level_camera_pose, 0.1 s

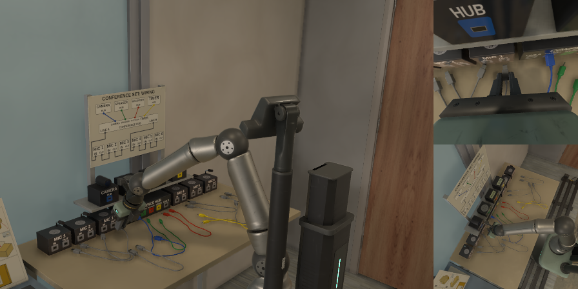R -318 770 1535, -38 86 33, 67 1 75, 14. Base. Camera 806, 1 28 96, 100 -4 0
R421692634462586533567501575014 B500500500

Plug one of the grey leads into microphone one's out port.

R420693634462586533565500576000
